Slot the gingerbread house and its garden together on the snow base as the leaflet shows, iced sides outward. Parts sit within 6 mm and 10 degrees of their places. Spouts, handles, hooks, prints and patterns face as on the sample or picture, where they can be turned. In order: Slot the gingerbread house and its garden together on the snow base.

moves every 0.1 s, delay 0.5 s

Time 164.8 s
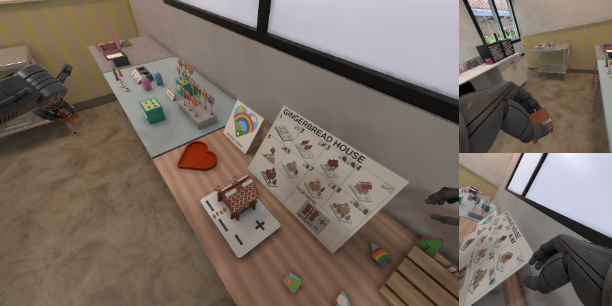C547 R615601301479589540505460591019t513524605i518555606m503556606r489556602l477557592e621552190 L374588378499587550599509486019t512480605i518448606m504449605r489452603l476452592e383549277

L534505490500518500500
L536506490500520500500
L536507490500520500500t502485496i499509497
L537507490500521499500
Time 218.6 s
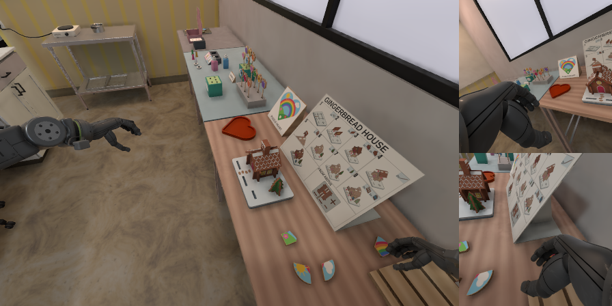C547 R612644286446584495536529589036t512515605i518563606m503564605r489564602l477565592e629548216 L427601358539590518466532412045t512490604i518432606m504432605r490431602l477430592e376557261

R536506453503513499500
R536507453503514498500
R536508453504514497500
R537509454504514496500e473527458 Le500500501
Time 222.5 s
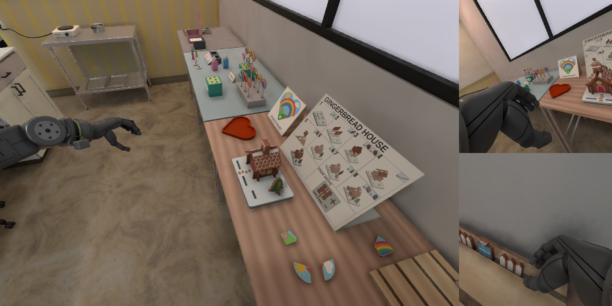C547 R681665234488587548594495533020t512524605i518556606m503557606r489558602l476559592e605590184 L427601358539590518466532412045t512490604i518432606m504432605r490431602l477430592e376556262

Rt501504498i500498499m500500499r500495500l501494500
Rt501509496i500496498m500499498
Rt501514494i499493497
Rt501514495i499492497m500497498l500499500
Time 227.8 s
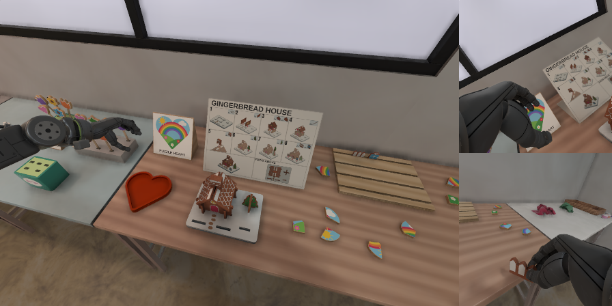C547 R679651240488587548594494533003t512533604i517549605m503548605r489543603l477545592e609576179 L427601358540590518466532412045t512490604i518432606m504432605r490431602l477430592e376556261

Re492513498
Re488520497
Re486524498
Re484528500
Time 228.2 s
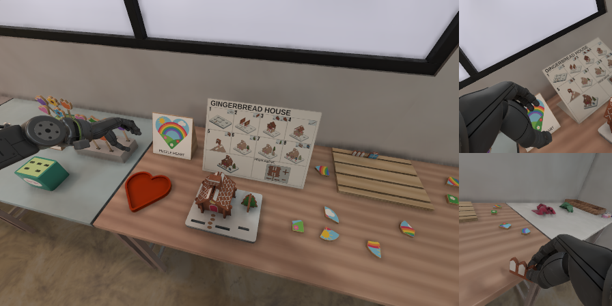C547 R679651240488587548594495533003t512533604i517549605m503548605r489543603l477545592e608576179 L427601358539590518466532412045t512490604i518432606m504432605r490431602l477430592e376556262

Re485526502
hold
Rt500510496i500491497
hold
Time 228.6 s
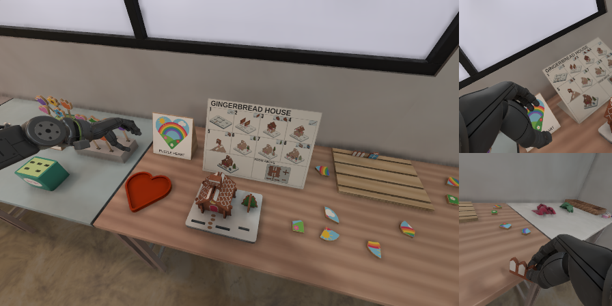C547 R679652240488587548594495534003t512533604i517549605m503548605r489543603l477545592e606580179 L427601358539590518466532412045t512490604i518432606m504432605r490431602l477430592e375556262

hold
R499498500t501511496i499493497m500496498
R496497501500499501500
R491495504498498503500
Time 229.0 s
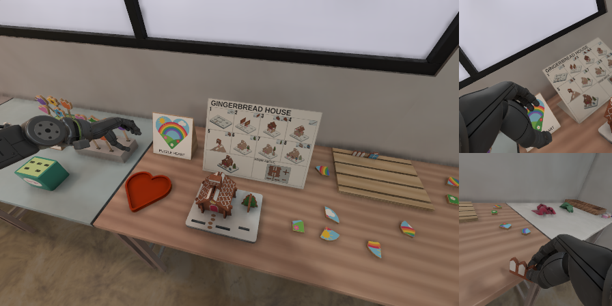C547 R679651240488587548594494533003t512533604i517549605m503548605r489543603l477545592e602588179 L427601358539590518466532412045t512490604i518432606m504432605r490431602l477430592e376556262

R484494507497497505500
R475494512495495507500
R465494516494494509500
R458496519493492511500
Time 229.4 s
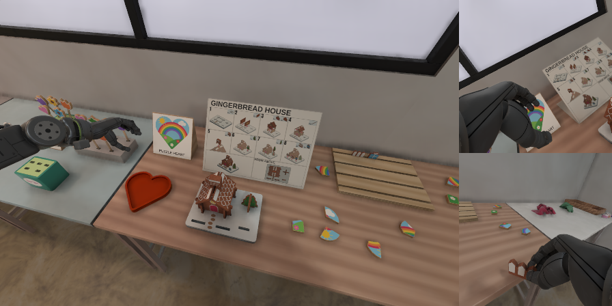C547 R679651240488587548594495533003t512532604i518547605m503548605r489543603l477545592e601588179 L427601358539590518466532412045t512490604i518432606m504432605r490431602l477430592e376556262

R453497521492492513500e511472498
R450498523491491513500e511475501
R449499524491491512500
R448499524491491511500
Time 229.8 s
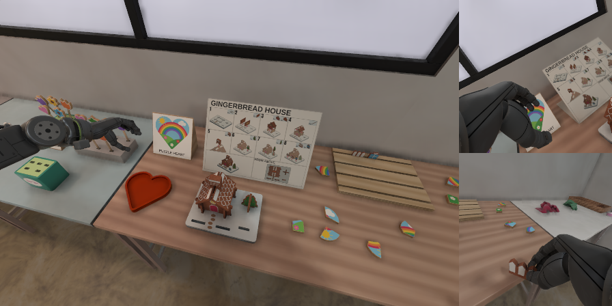C547 R674650242482588545593500536003t512532604i517548605m503548604r489543603l477545592e603583177 L427601358539590518466532412045t512490604i518432606m504432605r490431602l477430592e376556262

R447499525491490511500
R447500524491490510500e514489513
R447500525492490508500e513494514
R447500525493491507500e513496515
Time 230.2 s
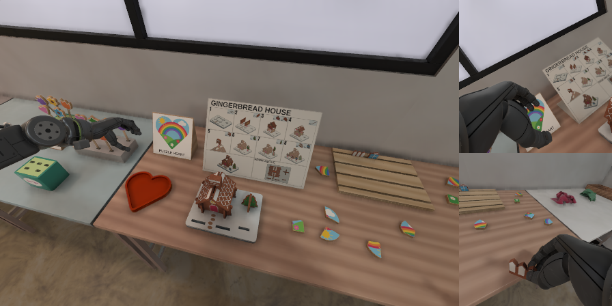C547 R659649249467588534588516544003t512532604i517548605m503548604r489543603l477545592e606573176 L427601358539590518466532412045t512490604i518432606m504432605r490431602l477430592e376556262

R447500525493491505500e514498518
R448501525493491504500e515501521
R450501526494490502500e519497528
R452501528495490501500e525489539
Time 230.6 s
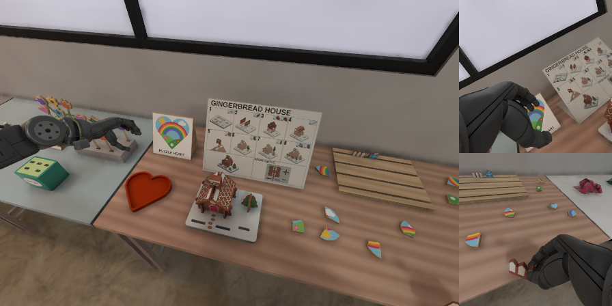C547 R640649257453586520580532550003t512532604i517548605m503548604r489543603l477545592e611567179 L427601358539590518466532412045t512490604i518432606m504432605r490431602l477430592e376556262

R453501529496490500500e529480549
R456501530498491499500e527482556
R459501530499492499500e523484557
R463501530500493498500e518489556
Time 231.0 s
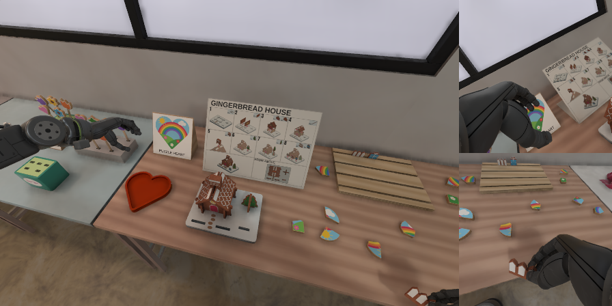C547 R622649265446584507572541555003t512532604i517548605m503548604r489543603l477545592e616566184 L427601358539590518466532412045t512490604i518432606m504432605r490431602l477430592e376556262

R465501530500493498500e514493556
R466501530501493498500e509498556
R464501531502493497500e505502555
R461501532503493497500e500506555
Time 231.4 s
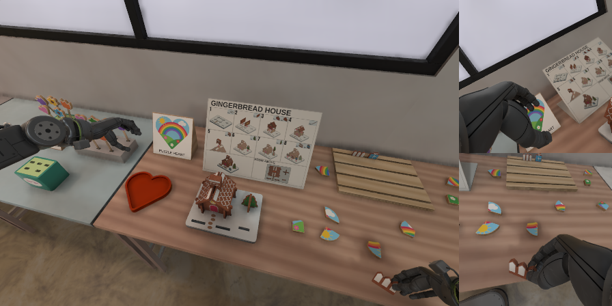C547 R606649275446584496566544561003t512532604i517548605m503548604r489543603l477545592e625561199 L427601358539590518466532412045t512490604i518432606m504432605r490431602l477430592e376556262

R458501533503493496500e498509555
R455501532504493496500e494512555
R452501531505493496500
R450502529506493497500
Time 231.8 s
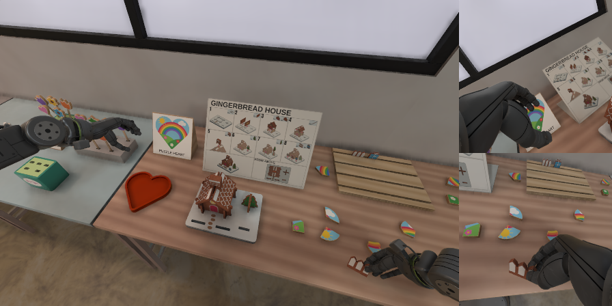C547 R594650285449586492561543566003t512532604i517548605m503548604r489543603l477545592e630558219 L427601358539590518466532412045t512490604i518432606m504432605r490431602l477430592e376556261

R448502526506493497500t502512496i500493498m500496499
R446502521507493497500
R444501517508493497500e475519549
R443502512509493497500e472521546
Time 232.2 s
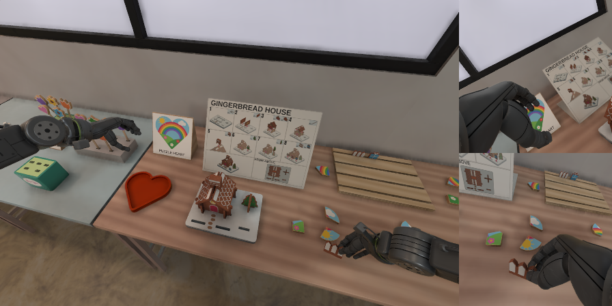C547 R580651297454588490557538573003t512532604i517548605m503548604r489543603l477545592e630561238 L427601358539590518466532412045t512490604i518432606m504432605r490431602l477430592e376556261

R443502508510493498500e470522542
R443503503510492498500e468526536
R443503500511492499500e466527532
R444503498512492499500e464529528
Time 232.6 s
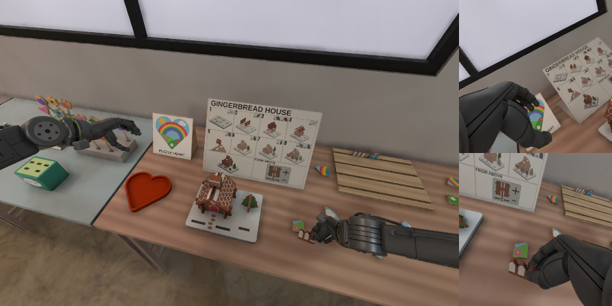C547 R563652306458590492552531580003t512533604i518548605m503549605r489543603l477545592e624567256 L427601358539590518466532412045t512490604i518432606m504432605r490431602l477430592e376556261

R446504497513491500500e463527525
R448504499514491501500e463527521
R450505502514491502500e463525518
R451506506514492502500e462525515
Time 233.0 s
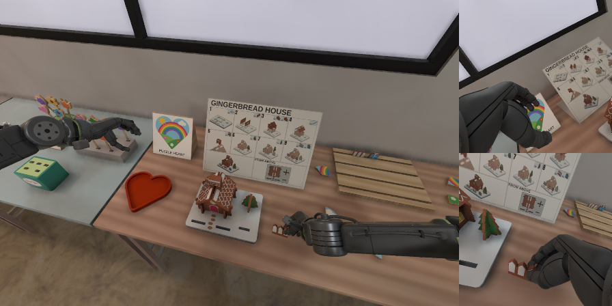C547 R543653310462592499546520587003t512533604i518548605m503549605r489543603l477545592e614574270 L427601357539590518466532412045t512490604i518432606m504432605r490431602l477430592e376556261

R453507510514492503500e463522513
R457509512513493503500e465519510
R463511512511493503500t502511497m501495498e469516507
R473511510508495502500
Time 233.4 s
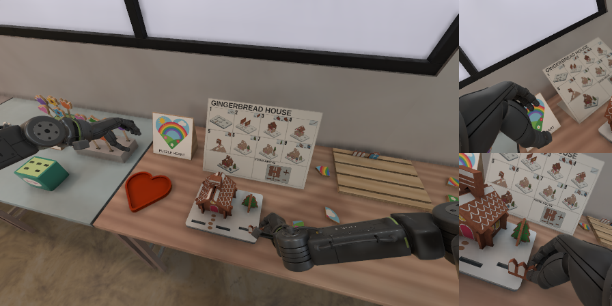C547 R524654311462592508537507593003t512533604i518548605m503549605r489543603l477545592e602584280 L427601357539590518466532412045t512490604i518432606m504432605r490431602l477430592e376556261

R483512507505497501500
R493510503503498501500
R498507501
R501504499
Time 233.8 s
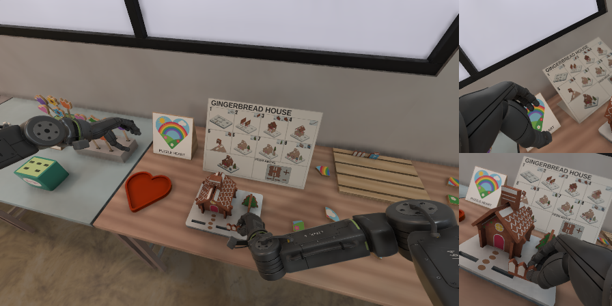C547 R507656314458589519528492596003t512533604i518548605m503549605r489543603l477545592e589592285 L427601357539590518466532412045t512490604i518432606m504432605r490431602l477430592e376556261

hold
R501500499
hold
hold
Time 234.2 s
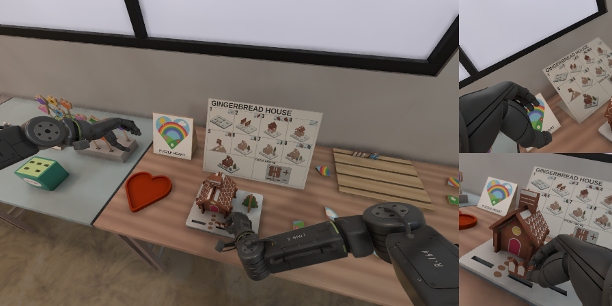C547 R500661317456587524523485596003t512532605i518548605m503548605r489543603l477545592e582596285 L427602357539590518466532412045t512490604i518432606m504432605r490431602l477430592e376556261

hold
hold
R502499499
hold
R502499498
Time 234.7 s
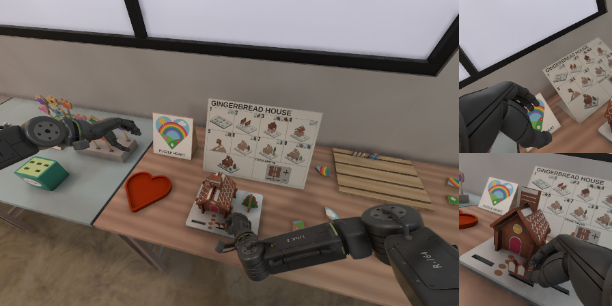C547 R499662317455586524523485596003t512532605i518548605m503548605r489543603l477545592e582597285 L427601357540590518466532412045t512490604i518432606m504432605r490431602l477430592e376556261

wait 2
R501500499
R501500499500501500500
R502500500498503501500
R502501500496504501500
R502502499496504502500
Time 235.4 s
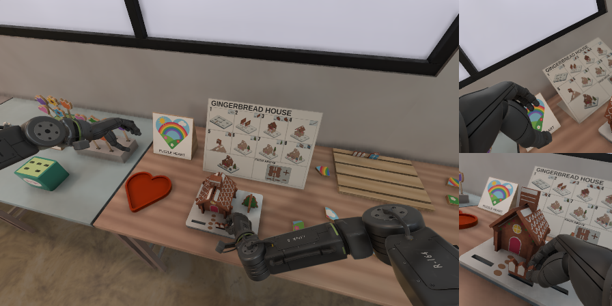C547 R500662317455586524523485596003t512532605i518548605m503548605r489543603l477545592e582597285 L427601357540590518466532412045t512490604i518432606m504432605r490431602l477430592e376556261

R501503499497503501500
R501504499
R501505499
R501506499
R501506499e497501501
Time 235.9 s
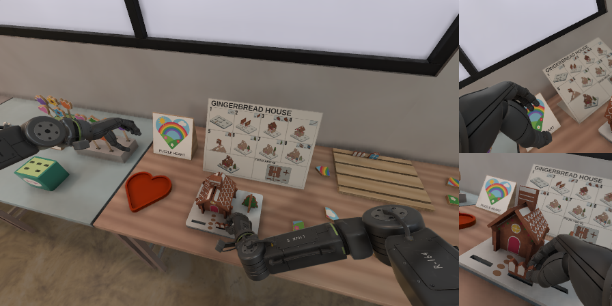C547 R500662317456586523525487596003t512532605i518548605m503548605r489543603l477545592e582597285 L427601357540590518466532412045t512490604i518432606m504432605r490431602l477430592e376556261

R501506499e497501501
R501506499e497501501
hold
hold
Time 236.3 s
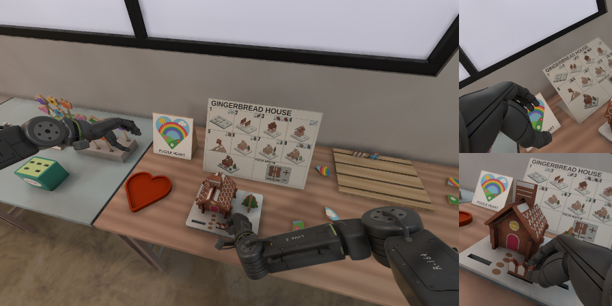C547 R500663317455587522528490595003t512532605i518548605m503548605r489543603l477545592e582598284 L427601357539590518466532412045t512490604i518432606m504432605r490431602l477430592e376556261

R501499499
hold
hold
hold
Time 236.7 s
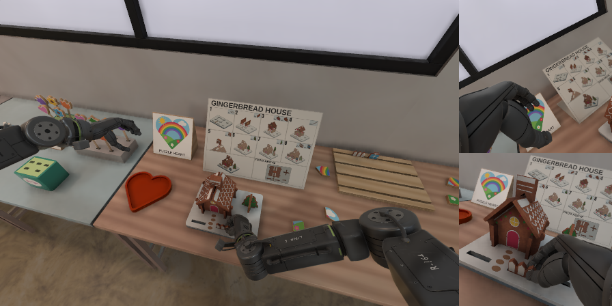C547 R500666317455587522528490595003t512532605i518548605m503548605r489543603l477545592e581598284 L427601357539590518466532412045t512490604i518432606m504432605r490431602l477430592e376556261

hold
hold
Rt502508497i499494498m500496498
R500499499t501503499i500498499m500499499
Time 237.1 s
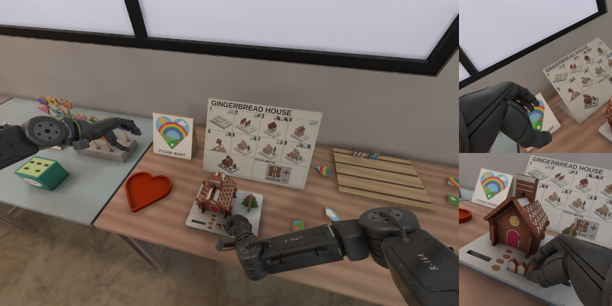C547 R500666318455587522528490595003t513532605i518548605m503548605r489543603l477545592e581598284 L427601358540590518466532412045t512490604i518432606m504432605r490431602l477430592e376556261

Rt500499500i500501500m500501500r500501500l500501500
Rt500499500m500502500r500502500l500502500
R501498499t500498500i500502500m500502500r500503500l500503500
Rt500498500i500502500m500502500r500503500l500503500
R502497499t500494500i500505500m500505500r500507500l500506500
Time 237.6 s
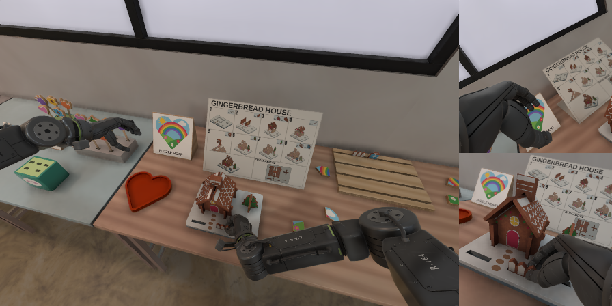C547 R500666318455587522528490595004t513532605i518548605m503548605r489543603l477545592e581598284 L427601357540590518466532412045t512490604i518432606m504432605r490431602l477430592e376556261

R502496498t500489500i500510500m500510500r500512500l500512500
R503492498i500508500m500508500r500509499l500512500
R505487498r500509500
R506480498l500504500
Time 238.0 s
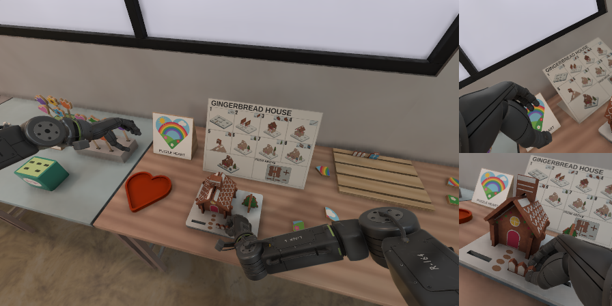C547 R500665317455587522528490595008t512530605i518550605m503551605r489545602l477547592e581598284 L427601357540590518466532412045t512490604i518432606m504432605r490431602l477430592e376556261

R507475498
R505472498e510486505
R505473498e508485506
R503478498
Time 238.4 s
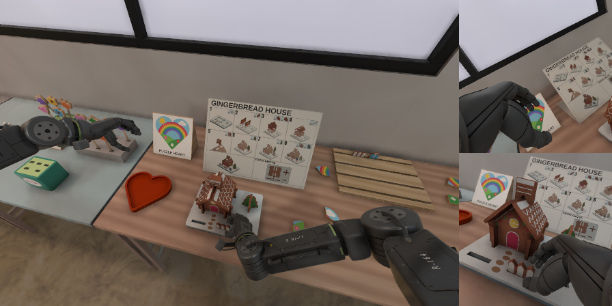C547 R501664317455587522528490595027t512520605i518559605m503560605r489556602l477559592e582598284 L427601357540590518466532412045t512490604i518432606m504432605r490431602l477430592e376556261

R502484499
R501491499
hold
hold
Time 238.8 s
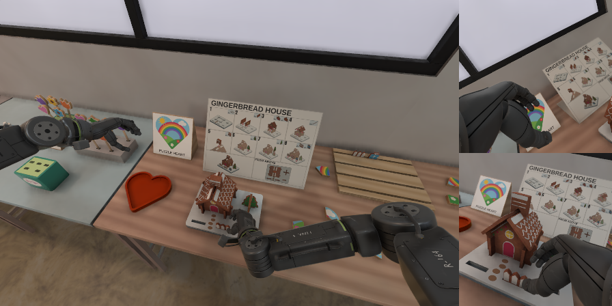C547 R502655317455587522528490595029t512519605i518560605m503560605r489561602l477562592e586594285 L427601357540590518466532412045t512490604i518432606m504432605r490431602l477430592e376556261

hold
hold
B501495502
B502486505
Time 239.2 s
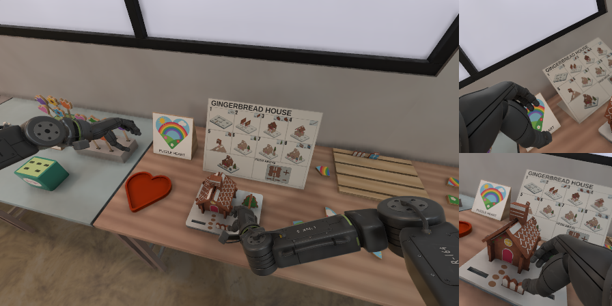C547 R503650317455587522528490595029t512519605i518560605m503560605r489561602l477562592e587591286 L427601357540590518466532412045t512490604i518432606m504432605r490431602l477430592e376556261

B504475509
B506466512
B508457514
B510449517
B511442520
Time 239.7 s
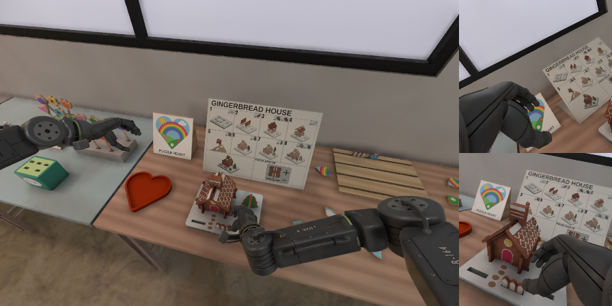C547 R503650317456587522528490595029t512519605i518560605m503560605r489561602l477562592e588591286 L428602358540590518466533412045t512490604i518432606m504432605r490431602l477430592e377556261

B512438522
B513434523
B514431524
B514430525
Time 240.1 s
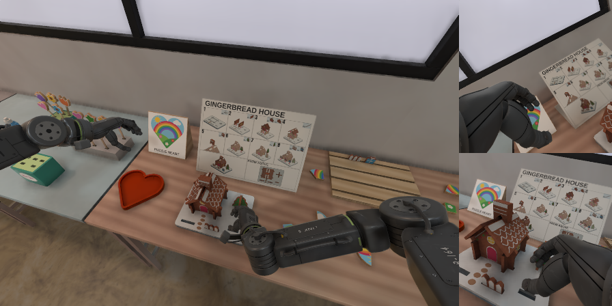C547 R504650317455587522528490595029t512519605i518560605m503560605r489561602l477562592e586591285 L428601358540590518466533412045t512490604i518432606m504432605r490431602l477430592e374556262

R501500499 B513432524
B513434523
B512438521
B511443520
